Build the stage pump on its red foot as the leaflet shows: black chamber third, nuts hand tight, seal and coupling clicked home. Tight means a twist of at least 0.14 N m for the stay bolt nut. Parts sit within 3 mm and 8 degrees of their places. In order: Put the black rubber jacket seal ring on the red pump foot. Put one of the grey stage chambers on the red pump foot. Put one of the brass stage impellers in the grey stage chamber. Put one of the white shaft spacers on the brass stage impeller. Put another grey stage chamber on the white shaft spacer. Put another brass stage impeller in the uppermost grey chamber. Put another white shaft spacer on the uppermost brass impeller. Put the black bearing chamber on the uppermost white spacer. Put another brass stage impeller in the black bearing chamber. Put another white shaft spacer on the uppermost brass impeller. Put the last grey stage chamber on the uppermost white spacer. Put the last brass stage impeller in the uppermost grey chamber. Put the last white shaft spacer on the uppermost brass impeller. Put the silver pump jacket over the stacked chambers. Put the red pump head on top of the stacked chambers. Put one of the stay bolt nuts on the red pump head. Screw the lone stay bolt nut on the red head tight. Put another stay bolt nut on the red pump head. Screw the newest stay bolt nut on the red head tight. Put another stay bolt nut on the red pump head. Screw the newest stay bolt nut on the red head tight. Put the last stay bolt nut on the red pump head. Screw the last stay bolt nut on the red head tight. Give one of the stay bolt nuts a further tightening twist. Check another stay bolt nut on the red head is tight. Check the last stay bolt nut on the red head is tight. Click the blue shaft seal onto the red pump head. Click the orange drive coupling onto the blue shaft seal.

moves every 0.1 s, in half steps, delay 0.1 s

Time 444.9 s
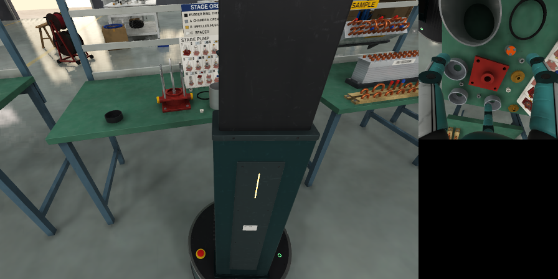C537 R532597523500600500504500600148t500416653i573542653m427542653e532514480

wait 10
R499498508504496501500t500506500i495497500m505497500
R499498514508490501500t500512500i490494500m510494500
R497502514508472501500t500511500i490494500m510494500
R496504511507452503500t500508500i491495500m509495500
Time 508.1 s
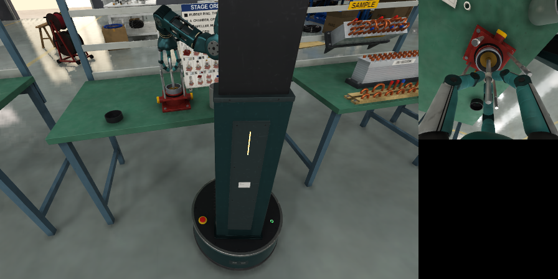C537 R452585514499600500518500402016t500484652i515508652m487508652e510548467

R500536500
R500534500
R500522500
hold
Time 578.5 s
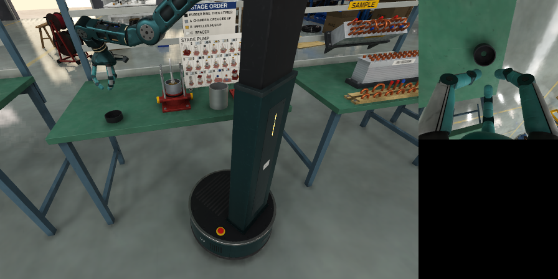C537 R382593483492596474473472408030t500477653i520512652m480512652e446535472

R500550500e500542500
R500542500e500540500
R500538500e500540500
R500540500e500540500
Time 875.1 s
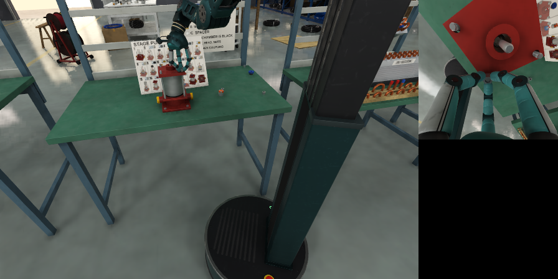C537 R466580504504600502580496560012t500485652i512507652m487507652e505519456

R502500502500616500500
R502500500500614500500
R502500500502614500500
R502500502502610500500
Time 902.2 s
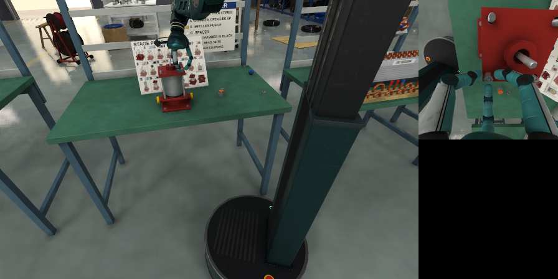C537 R466580504501600503529496596025t500479652i518510652m482510652e500509462

Rt500504500i496498500m504497500
Rt500504500i496498500m504497500
Rt500504500i496498500m505497500
Rt500499500i496498500m500500499
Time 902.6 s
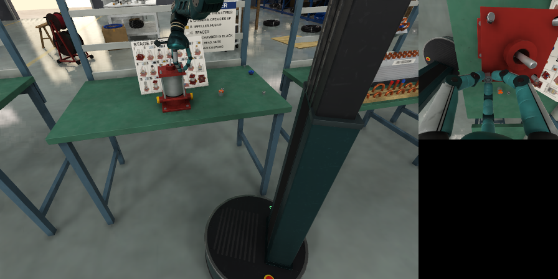C537 R466580504502600503529496596015t500484653i514508652m486508653e500508462

Rt500502499i498499499m503498498
Rt500506497i493496496m509495495
Rt500509496i491495494m512493494
R500500500
R500500500500502500500
R500498500500506500500m510494495
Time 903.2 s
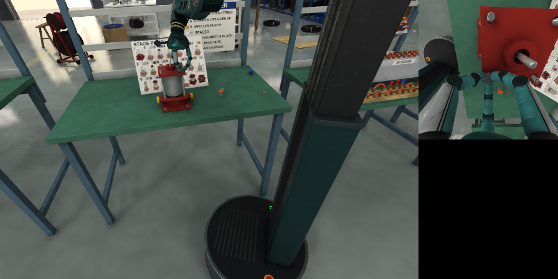C537 R466581504502600503529496596012t500485652i512507652m487507652e500508462

R500498500500518500500
R500500500500536500500
R500500500500560500500
R500500500500578500500
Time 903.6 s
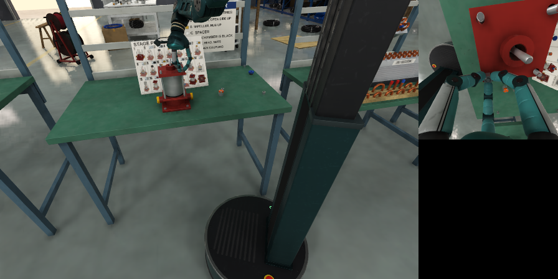C537 R466581504502600503547496588012t500485652i512507652m487507652e501511460

R500500500500588500500
R500498500500586500500t500508496i490494495m511493494
R500498500500572502500t500509496i489494494m513492493
R500500500502552502500t500508496i490494495m511493494
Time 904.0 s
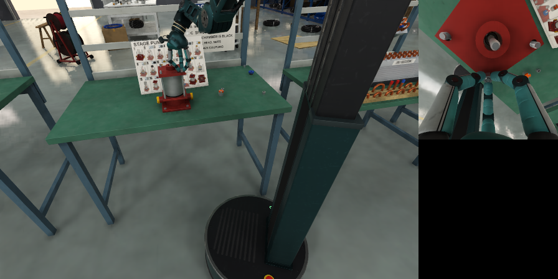C537 R466581504504600500589496546012t500485652i512507652m487507652e507523453

R500498500502528500500t500507497i492495496m510493495
hold
hold
hold
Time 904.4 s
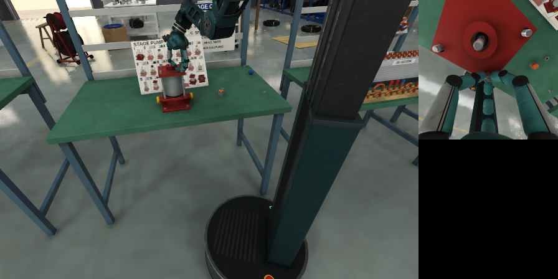C537 R466580504504600500596496529013t500485652i512507652m487507653e509527450

hold
hold
R500498500
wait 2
Rt500504499i496497498m505496498
Rt500501500i499500500m501500500
Rt500499500i501500500m499500500
Rt500498499i501501499m499501499
Rt500498499i502501499m498501499
Rt500497500i503501500m498501500
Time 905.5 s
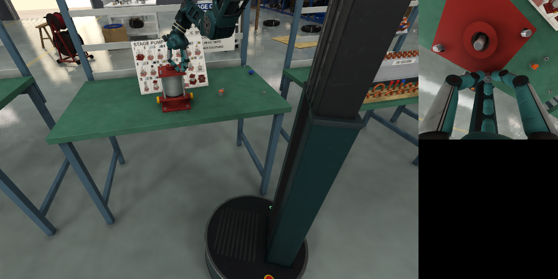C537 R466580504503600501596496529016t500483652i514508652m486508653e509527450

Rt500496501i505503501m495503500
R500500498
Rt500497500
hold
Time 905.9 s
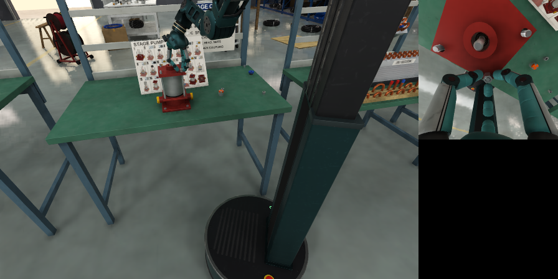C537 R466580504503600501596496529025t500479653i518510652m482511653e509527449

hold
hold
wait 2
R500486500
R500470500
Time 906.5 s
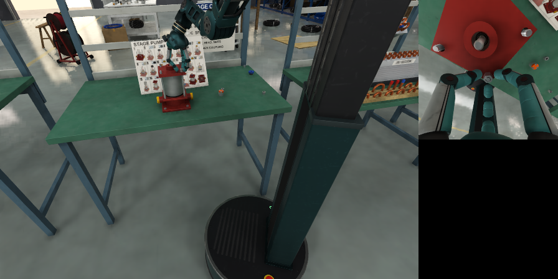C537 R466580504504600500596496529028t500478652i519511653m480511653e509527449

R500462500
R500462500
R500476500
hold
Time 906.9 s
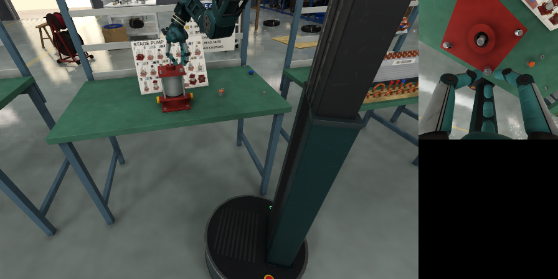C537 R466572504503600501596497529028t500478652i519511653m480511653e509526450

hold
R500500500
hold
B500500498
B501500493
B503500484
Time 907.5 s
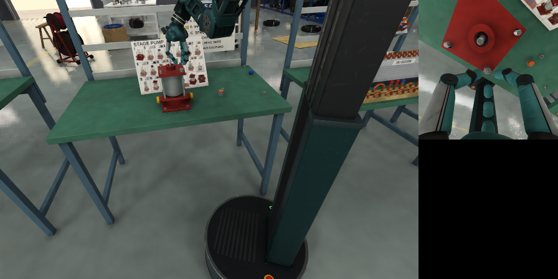C537 R467572505504600501596496529028t500478652i519511653m480511653e509526450

B505500476
R500500502 B506500468
R502500502 B508500461
B509500453
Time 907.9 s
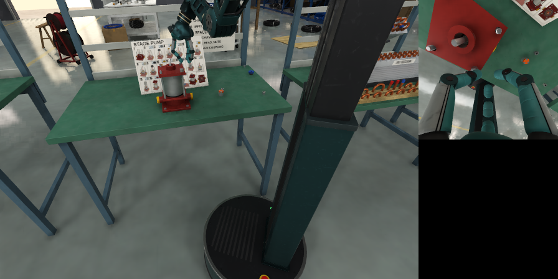C537 R474572511504600500598496522028t500478652i519511653m480511653e511526453

B511500446
B512499440
B513499435
B514499430
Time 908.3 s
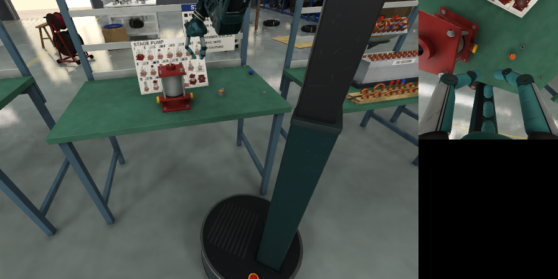C537 R490572524504600500600496505028t500478652i519511653m480511653e517526461

B514499426
R502500500 B515499421
B516499419
R502500500 B517499417
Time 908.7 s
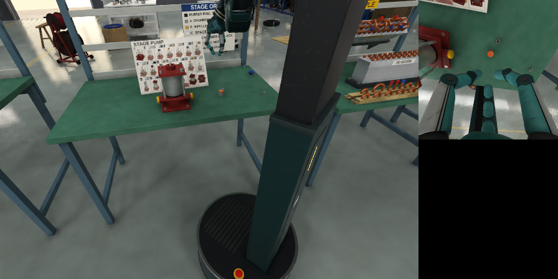C537 R515572537503600499599496483028t500478652i519511653m480511653e527526469

B517499415
B517499413
B517498413
B517498414
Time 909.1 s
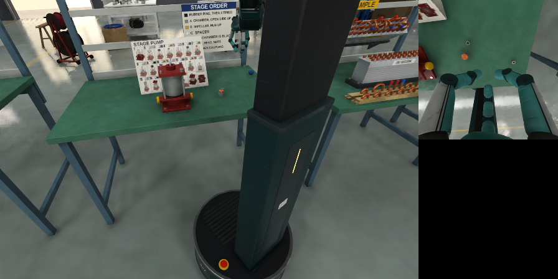C537 R546572545503600498591496459028t500478652i519511653m480511653e540526476

B516498417
B516499420
B515499422
B515499426
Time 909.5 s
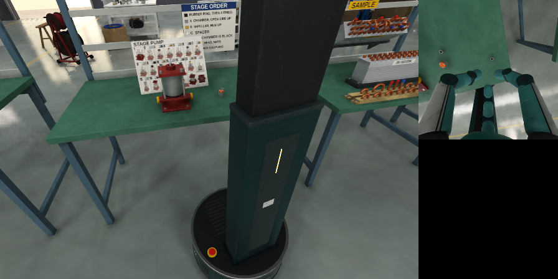C537 R577572544502600497579497439028t500478652i519511653m480511653e555526479

B514499431
B513499437
B511499442
R498500500 B510499449
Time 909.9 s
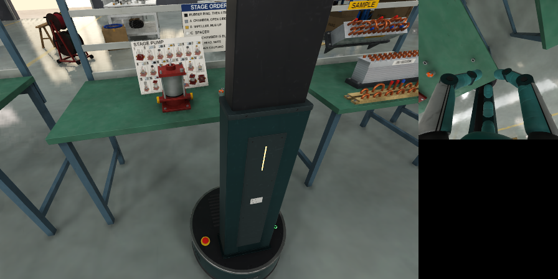C537 R601572539502600497565497424028t500478652i519511653m480511653e567526479

B509499456
B507499463
B505499470
B504499479
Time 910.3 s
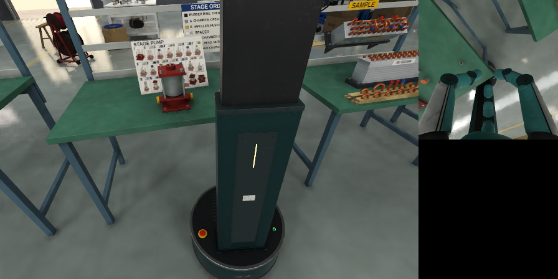C537 R616572532501600497555497417028t500478652i519511653m480511653e575526477

R498498500 B503499487
R498498502
R498500502
hold
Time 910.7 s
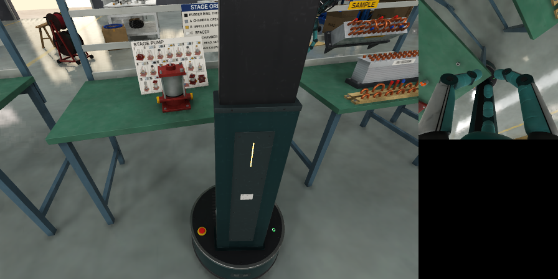C537 R619572531501600497552497415028t500478652i519511653m480511653e577526477

hold
hold
R488512500500502500500i501501500 B500500500
R473528503500506500500
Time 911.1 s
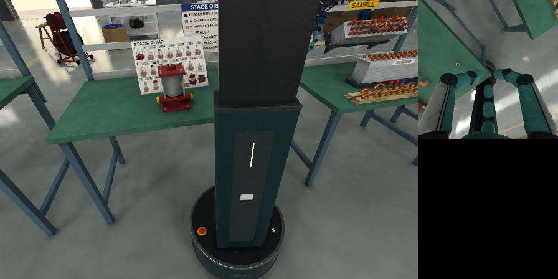C537 R619572531501600497552496415028t500478652i519511653m480511653e577526477

R448554504502512500500
R426574504502518500500
R410588503502520500500
R406594504502522498500
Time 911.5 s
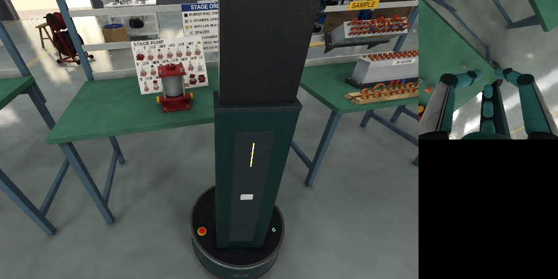C537 R607585532501600497543497410029t500478652i520511653m480511653e568533473

R406600504504522501500
R407600505504522501500
R416598504504520501500
R428592503502518498500
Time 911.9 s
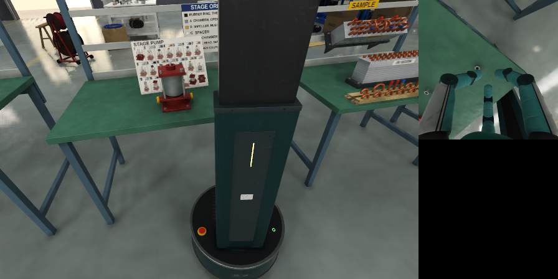C537 R587606533500600499528499404029t500478652i520511653m480511653e553542466

R451572501
R475548501502504500500
R492522500
hold
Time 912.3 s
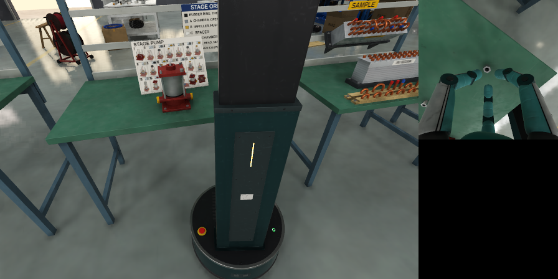C537 R578619534500600500522499402029t500478652i520511653m480511653e547544463

R500500500
hold
R500500500500502500500
R502506502500512500500
R502514502500522500500
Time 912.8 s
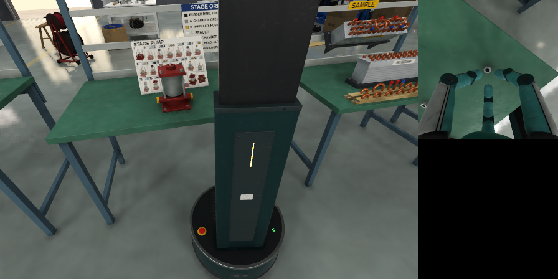C537 R578620534500600500521500402029t500478652i520511653m480511653e547544463

R501522504500536500500
R502526502500544500500
R500528502502534500500
R498528500500518498500
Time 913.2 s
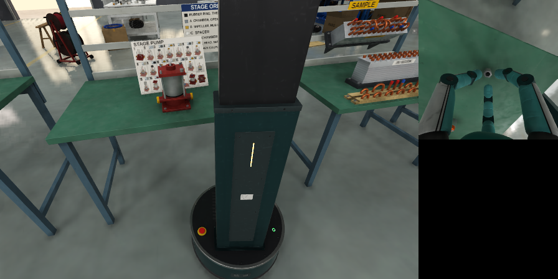C537 R579624534500600500498500400029t500478652i520511653m480511653e546544463

R500524500
R502520500500502500500
hold
R500504500
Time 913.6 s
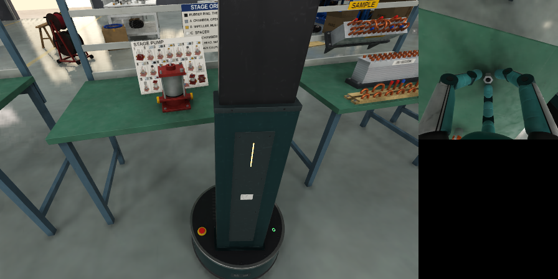C537 R578629534500600500489500401029t500478652i520511653m480511653e546544465

hold
hold
Rt500505500i496497500m504498500
hold
Rt500505500i495497500m504497500
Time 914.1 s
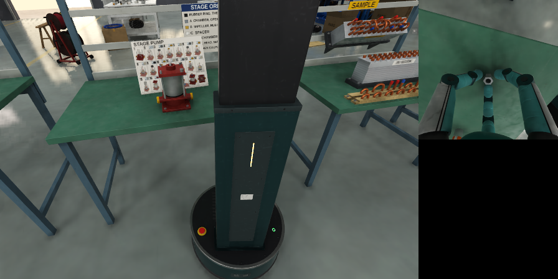C537 R579629535500600500489500401024t500480652i518510653m482510652e547544465

Rt500505500i496497500m504498500
Rt500505500i496498500m504498500
Rt500505500i496497500m504498500
Rt500501499i498499499m502499499
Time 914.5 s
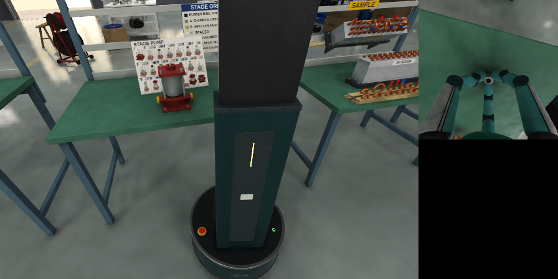C537 R579629535500600500489500401014t500486653i513508653m486508653e547544465

Rt500505497i493496496m507496496
Rt500509495i489493493m512493493
Rt500511494i487492492m514492492
hold
Rt500510495
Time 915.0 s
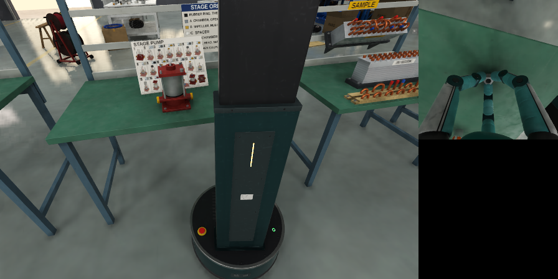C537 R578629535500600500489500401012t500487652i512507652m487508652e547544465

hold
hold
R500490500
R500476500
R498458502
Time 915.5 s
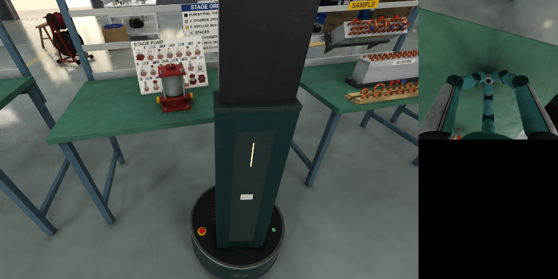C537 R578628534500600500489500401012t500487652i512507652m487508652e546544465

R492446500500496500500
R472440499500484500500
R445438498498470500500
R415438496496456499500
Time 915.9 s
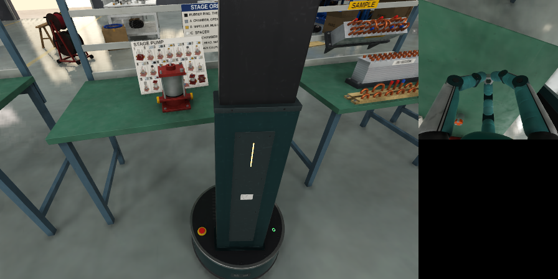C537 R574617534500600500497500400012t500487652i512507652m487508652e543546460

R395436496496446499500
R385440494498440500500
R381442494498436502500
R379444493497434504500
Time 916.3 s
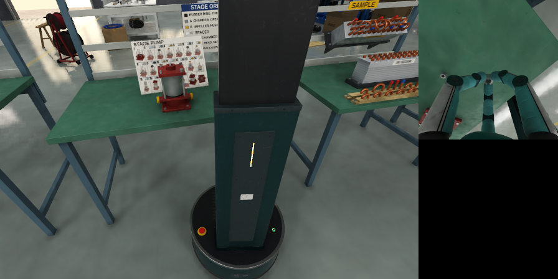C537 R552604533502600499536498407012t500487652i512507652m487508652e537547455

R379444493497434504500
R379446495497436504500
R377448495497436504500
R375450494497434504500
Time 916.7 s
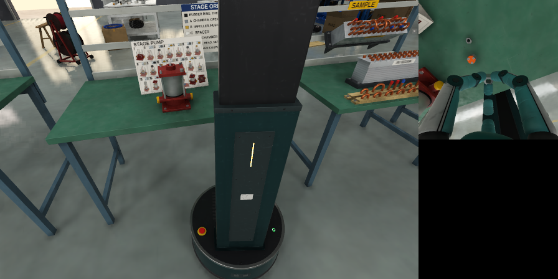C537 R527592532502600498574497433012t500487652i512507652m487508652e534547456

R375450494498432502500
R375450493498432502500
R375452493497432504500
R373456494495432503500
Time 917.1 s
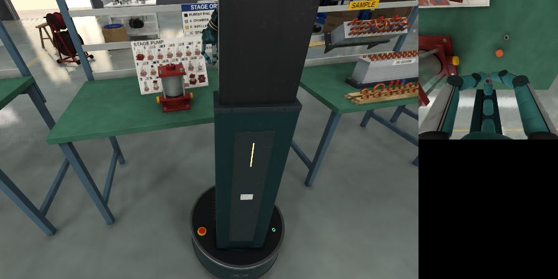C537 R501581531503600498597497476012t500487652i512507652m487508652e528545465

R371458494495432503500
R371462492497432504500
R374470490497432504500
R376478489497432506500
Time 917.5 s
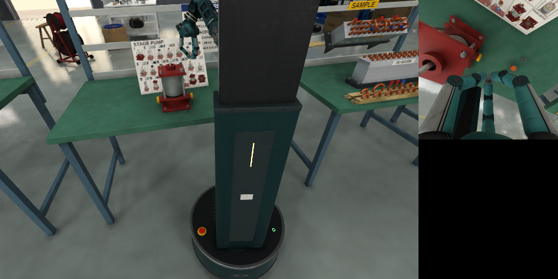C537 R474573530503600498597498526012t500487652i512507652m487508652e516539477

R382488488497432506500
R394496490501432504500
R404504490503434505500
R419512487504436503500
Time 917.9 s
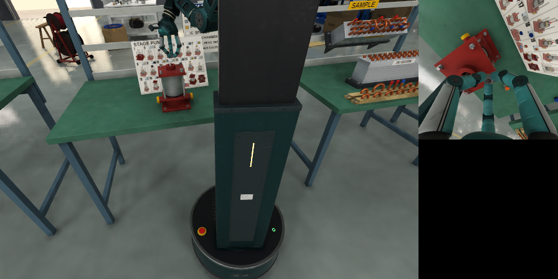C537 R451571528502600498572500569012t500487652i512507652m487508652e501528487

R434516485502440502500
R454516487501454504500
R473514491501470504500
R491510496502486502500
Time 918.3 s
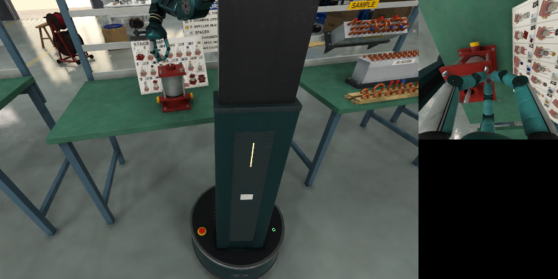C537 R438575525500600500541500591012t500487652i512507652m487508652e488516491

R498502500500496500500
R500500500
hold
R500500500
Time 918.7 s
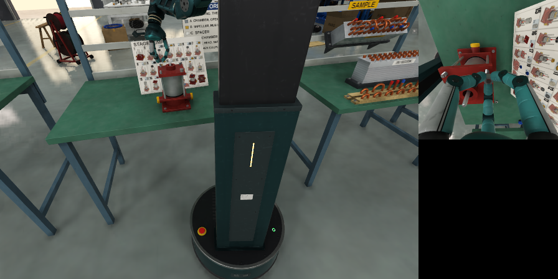C537 R437576525500600500538500593012t500487652i512507652m487508652e487515491

hold
hold
R500506498
R501514494
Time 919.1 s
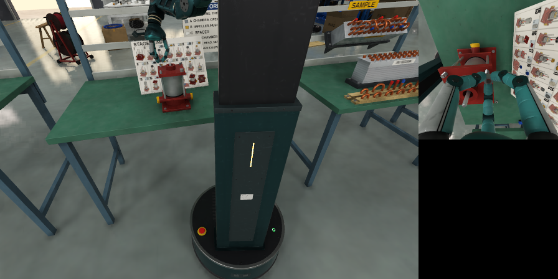C537 R437576525500600500538500593012t500487652i512507652m487508652e487515491

R499518496
R498516498
R500512500
R502510500
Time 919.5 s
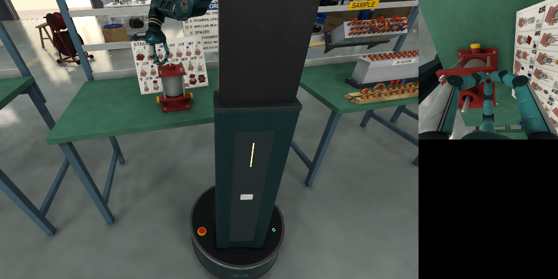C537 R437579524500600500538500593012t500487652i512507652m487508652e487515491

hold
hold
R500502500502538500500
R502502502502576500500
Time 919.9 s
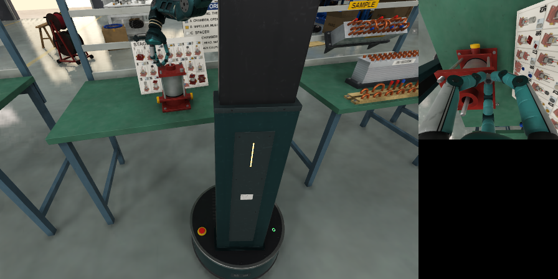C537 R437580524500600500540500592012t500487652i512507652m487508652e487515491

R502500502502594500500
R502500502500596498500
R502502500500598498500
R502502500502598498500
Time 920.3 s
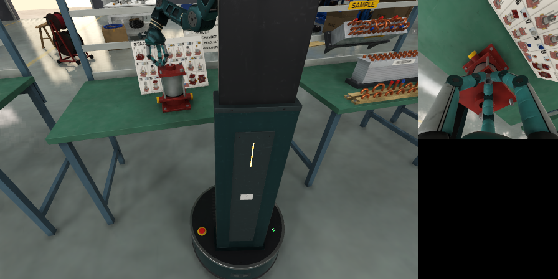C537 R437580524502600500588498547012t500486652i512507652m487508652e494526484

R502500500502596498500
R502500500500596498500
R502500500500596498500
R500500500500590500500
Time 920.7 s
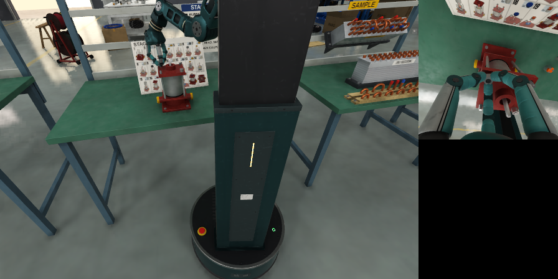C537 R437580525503600499598497479012t500487652i512507652m487508652e497533475

R500500500502558500500
hold
hold
hold
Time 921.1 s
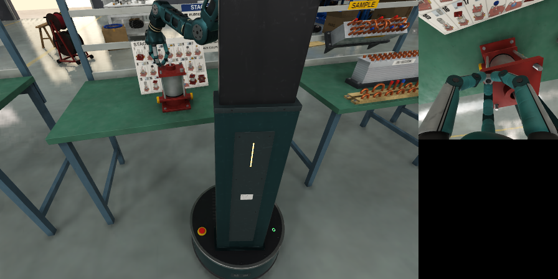C537 R437580525503600499585497447012t500487652i512507652m487508652e497535472

hold
hold
R500502500
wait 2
R500500500498498500500t500505498i494496497m506496497
R500498500498494500500t500501500i499500500m501500500
R500498500500492500500t500499500i501500500m499500500
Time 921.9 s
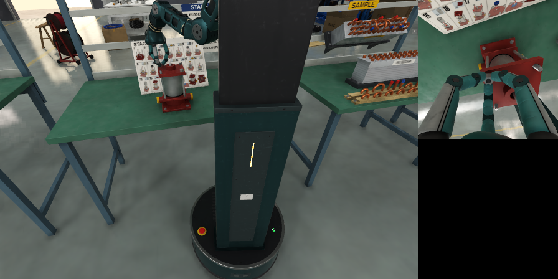C537 R437580525503600498585497448013t500486652i513507652m487508652e497535472

R500498498500486500500t500498500i501501500m499501500
R500500498500456498500t500498499i501501499m499501499
R500500500500420498500t500498499i502501499m498501499
R500500500500398500500t500495500i504503500m496502500
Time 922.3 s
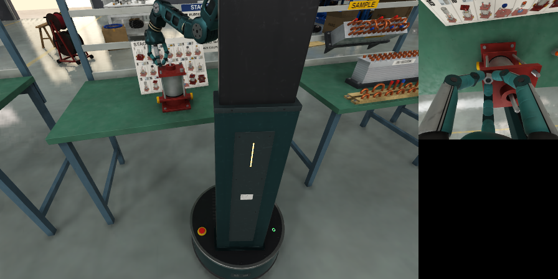C537 R437580524504600499595496469017t500483652i515508652m485509652e497534473

R500500500500388502500t500494501i505503501
R500498502500386502500i503502501
R500498502498386500500t500499500
R500498502498386500500
